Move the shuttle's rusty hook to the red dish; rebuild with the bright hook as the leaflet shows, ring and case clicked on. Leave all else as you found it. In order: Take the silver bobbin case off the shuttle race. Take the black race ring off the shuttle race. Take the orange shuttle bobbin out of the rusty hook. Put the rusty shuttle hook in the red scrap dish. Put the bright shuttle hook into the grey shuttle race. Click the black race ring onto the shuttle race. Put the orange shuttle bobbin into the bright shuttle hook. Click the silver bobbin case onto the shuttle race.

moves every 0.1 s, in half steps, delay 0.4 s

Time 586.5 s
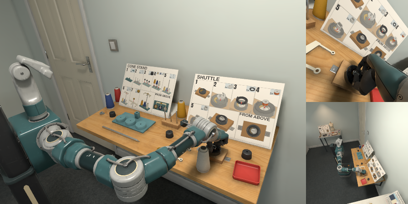C528 R552656428507599508565489575004t517533606i518560608m506544574r490540566l478539560e469614354

Rt501501498i501496497l500500499
Rt501510494i502489493m500500497r500500497l501500497
Rt503517489i504483487
Rt503518489i504482487m500500497r500500497l501501497
R496494500t503520488i504481486m500500497r500500497l501500497
R496490500m500500497r500500497l501500498
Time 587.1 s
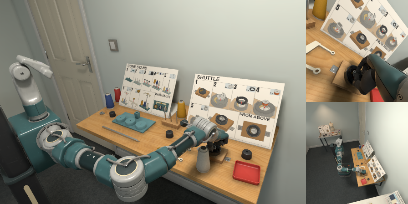C528 R552656428507599508565489575000t517537606i519553608m506543574r490540566l478539560e469614355

R496488500t503520487m500500497r500500497l500500498
R496484500m500500497r500500497l500500498
R498488500
R498488500m500500497r500501498l500501498
R498486500
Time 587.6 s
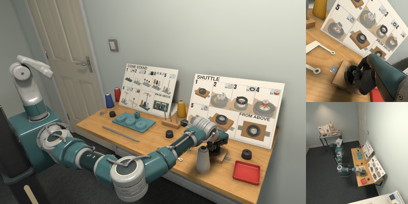C528 R552656429507599508565489575000t517537606i519553608m506544569r490540561l479539555e469614355

R496482500
R496480500m500501498r500501498l500501499
R498480500
R498484500
R496490500r499502499l500501499
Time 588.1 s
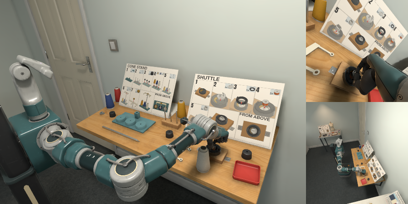C528 R552653428507599508565489575000t517537606i519553608m506544565r490540558l479540552e469613355

hold
hold
R498498500
hold
R498498496t503518488i504482486
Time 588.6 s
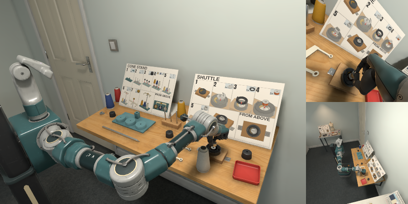C528 R552649428507599508565489575000t517537606i519553608m506545563r490542556l478542551e469613355

R501498474500510500500t503515491i504485489
R509498445500520498500t503513492i503487490
R512502422500530498500t502511494i502488492
R514510414500534498500t502510495i502489493
R514532420500536498500t502509495i502490493
R510552437500534498500i501491494
R504558463500526498500t501508496
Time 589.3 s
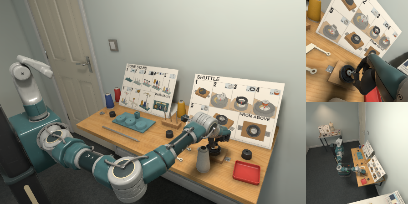C528 R553649423508599508570489571000t517537606i519553608m506545563r490543556l478542551e467613352

R501550486500516498500i502492494
R498532498t502508496
R496518500500502500500i502492495
hold
Rt501507497
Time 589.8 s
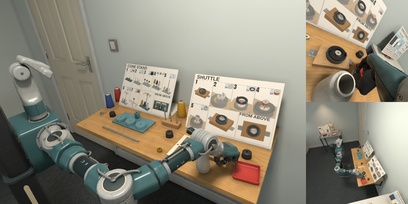C528 R557659405511599505587488547000t517537606i519552608m506545563r490543556l478542551e461616345

hold
hold
Rt500503499i498496498
R496500500t500501500i500499500
R496498500t500499500i500501500
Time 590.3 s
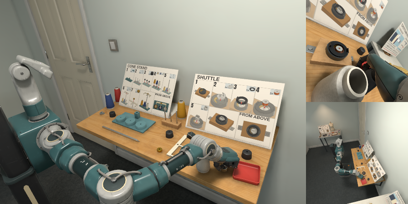C528 R557663404512599505589487544000t518537606i522552608m506545563r490543556l478542551e461617344

R498496500t500498500i501502500
R498484500t500497500i501502500
R496466500500502500500t500496501i501503500m500500501
R496444500500506500500t500492502i499511500m500499505r500499502l500499501
R498432502500514502500t499488501i498515500m500500506r500498506l500498503
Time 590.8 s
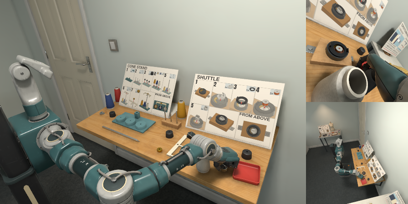C528 R557663405511599505589488545000t518536606i522553608m506545563r490543556l478542551e461617344

R499438506502524502500t497485501i496517499m500500506r500499505l500498505
R497450508502534504500t497485507i496517503m500500506r501497505l501499503
R495458513500538504500t497489506i496512504m500499505r501498504l502498503
R494462519501538506500t499495502i496507503r500499503l501498503
R491466527501538506500e521482532
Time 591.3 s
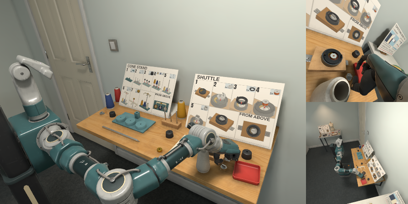C528 R557652405511599505592488538016t517525607i521567608m506544568r490541559l478541553e462616345

R489472531500538504500r500501501l500500502e523478534
R490480537500538504500r500501501
R488488539500540504500r500501501
R488494539498540504500r500500501l500501501
R488496539498538504500
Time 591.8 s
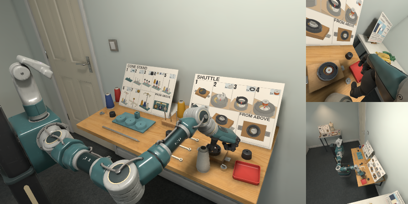C528 R556643408507600503599493509035t515513612i515581612m506543574r490539564l479538558e466613350

R488498541500538504500
R488500541500538504500
R488506539498538504500
R487512535498536504500e522482560
R490526525498530502500e514494543
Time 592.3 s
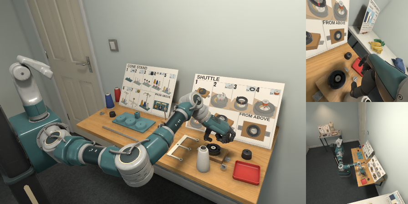C528 R553640419504600501595497470035t515513611i515581612m506543574r490540566l479539559e473608362

R493534515498520502500e511504531
R496534504498510502500
R496520502
hold
hold
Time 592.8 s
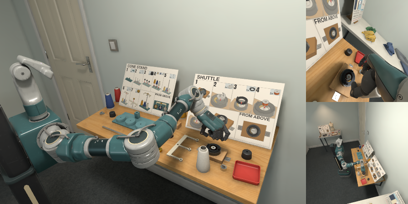C528 R551645428500600500582500442035t515513611i515581612m506543574r490540566l479539559e478605376

R498498498
hold
hold
hold
R498522500
R498544500
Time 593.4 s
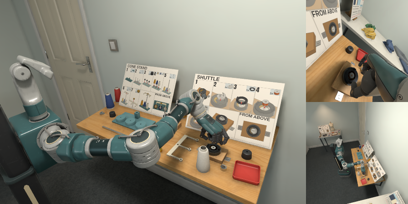C528 R550649429499600500580500440035t515513611i515581612m506543574r490540566l479539559e479606377

R498544500
R496526500
hold
hold
R498502500i501497496
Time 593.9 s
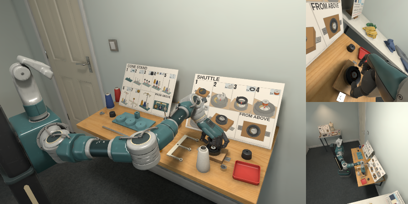C528 R551655428499600499580500440035t515513611i515581612m506543574r490540566l479539559e479608377

Ri501495496
Rt500501500i500499500
Rt501511499i501491501m500500499r500500499l500500499
Rt502521496i502482497m500500497r500500497l501500497
Rt503527493i504476492
Rm500500497r500500497l501501497
Rm500500497r500500497l500500498
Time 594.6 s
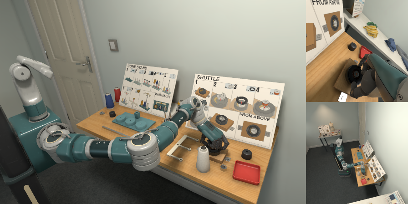C528 R551657428499600500580500440035t515512611i516580609m506543574r490540566l479539559e479609377

R498500498m500500497r500500497l500500498
R502498496m500500497r500500497l500500498
R507496493
R511496491m500500497r500501497l500501498
R511494489
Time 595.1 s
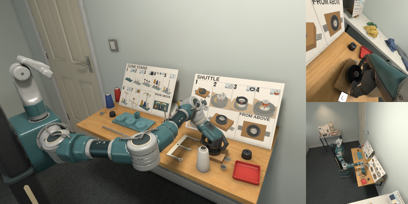C528 R551657428500600500580500440032t515514610i516579610m506543569r490540561l479540555e479609377

R511492489
R511490489i503481493m500501498r499501499l500501499
R507486493
R504484496
R496482500t504531492m500501499r500501499l500501499
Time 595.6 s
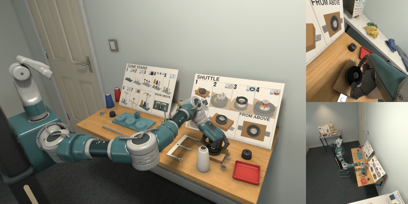C528 R552656428499600500581500441033t514511611i516575610m506543565r491541558l479541552e479609377

R485480510
R483478512
R487480509t503526492i503478492r500501499
R492486505
R496490500
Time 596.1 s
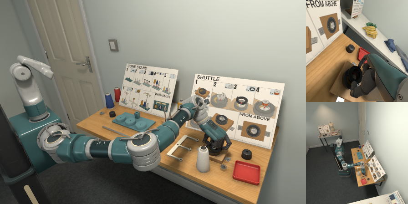C528 R553654427499600500580500440033t515514611i516578610m506545563r490542556l478542551e479609377

hold
hold
R498496500
hold
R500496504
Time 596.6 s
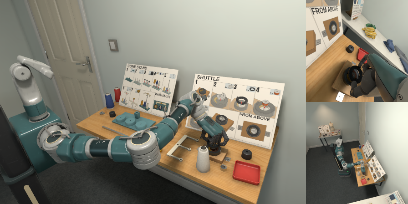C528 R551651428499600500580500440033t515514610i515578610m506545563r490543556l478542551e479608377

R514498521
R530500543498500500500e514488563
R546508562
R551516567496500500500
R544540558
R532558543498500498500
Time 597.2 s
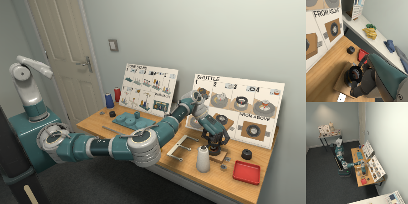C528 R553650431499600500580500440033t515514610i515578610m506545563r490543556l478542551e480607379

R516558521498500498500
R505546506
R498528500
R496516498
R496506500
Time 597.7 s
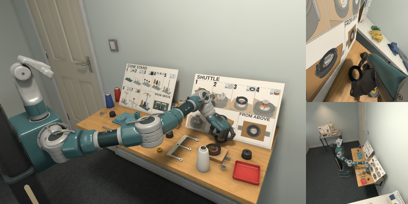C528 R564660446498600497580500440033t515514610i515578610m506545563r490543556l478542551e483609403

hold
hold
Rt501513498i502488498
Rt501500500i500499500
Rt500499502i500500502
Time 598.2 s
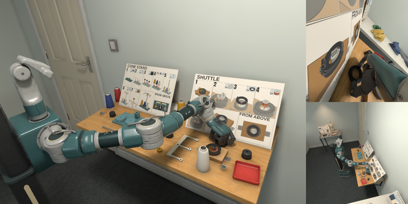C528 R565665446498600497580499440033t515515610i515579610m506545563r490543556l478542551e483613405

Rt499499504i500501504
Ri500501505
Rt499498505i500502505
Rt499498505i500502505
Rt499497505i500502505
Rt500495504i500502504
Ri500503502
R498512498t500495501
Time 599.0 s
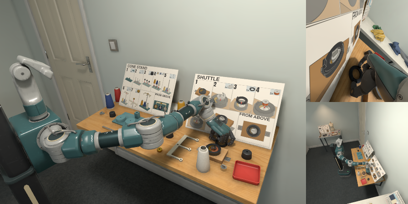C528 R565665446499600497580499440036t515513614i515582615m506545563r490543556l478542551e483613405

R496508498t500495500
R496502498i500503500
R496492498t500495500
R496482498i500503499
R496470498t501499499i500501499m500499502r500499502l500499501
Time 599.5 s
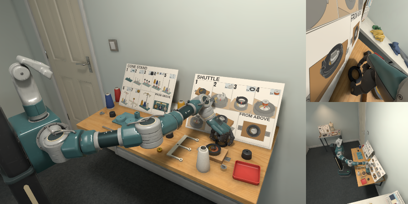C528 R565664446499600497580499440036t514513618i515582620m506545563r490543556l478542551e483613406

R496472498t501500500m500499505l501498505
Rm500500506r500500505l500499503
Rm500500506r500499504l501498505
R496498500m500500506r500499507l500500503
Rm500499505
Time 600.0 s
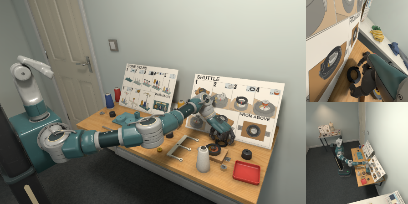C528 R565661446498600497580499440043t514508618i515585619m506545563r490542556l478542551e483611405

R496488498t500505493i500495492r500499504l500499503
R493470495t501511488i501490488
R484456485t501511490i501490490l501499502e498476480
R473454472502500500500t501510495i501490496
R462464458504500500500t501505499i501494500
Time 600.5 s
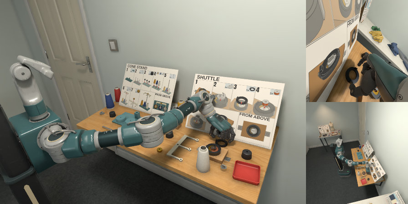C528 R565660446498600497580499440042t515508618i515585619m506544572r490541563l478540557e483611405

R455480448i501495500
R455494446502500500500
R455502450502500500500
R462508460502500500500t500503500
R473514471t500502499i501496499l500500499
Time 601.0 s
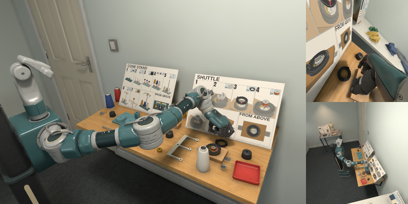C528 R560651441499600498580500440020t517522607i517570608m506543574r490540566l479539560e482606395

R484514485t500500499i499500500l500500501
R493510495500500500500t500501499i500498499l501500500
Rt500501500i499502500l500500501
hold
hold
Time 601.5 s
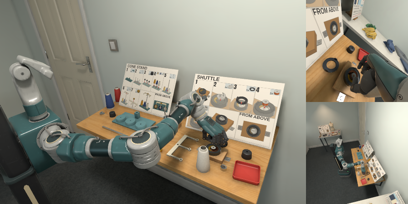C528 R551652429500600500580500440016t517525607i518567608m506543574r490540566l479539559e479608377

R496514498
R496528498
R496528498e500506498
R498516500
R498506500
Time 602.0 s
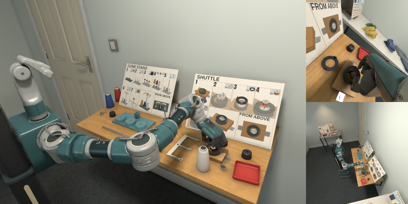C528 R550653428500600500580500440015t517526606i517568607m506543574r490540566l479539560e479609376

hold
hold
Rt501505500i501496500
hold
Ri500496500
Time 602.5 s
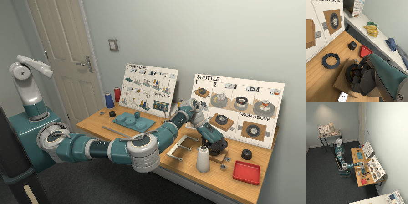C528 R550658428500600500580500440015t517526606i517568607m506543574r490540566l479539560e479610376

Ri500496500
Ri500496500
Rt500499500i501496500
Ri500499500l500500499
Rt500502499i501498499m500500497r500501498l500500497
Ri500499499r500500497l501500497
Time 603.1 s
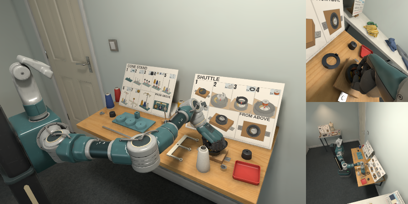C528 R550659428500600500580500440008t518531606i518564607m506543574r490540566l479539560e479610376

Rt500504499i500497499m500500497r500500497
R496490500i500496499m500500497r500500497l501501497
R496474500m500500497r500500497
R510464503500492500500t501504499i501496499m500500497r500500497l500500498
R531466509500478500500t501505498i501495498m500500497r500500497l500500498
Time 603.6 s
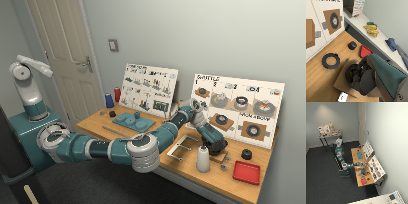C528 R550659428500600500580500440007t518531606i518562607m507544572r490540564l479539558e479610376

R550476513500466500500
R560486514500462500500t500505498m500500497r500501498l500501498
R564494516500460500500
R566498516500460498500e507496533
R564502516502460498500m500501498r499501498l500501499
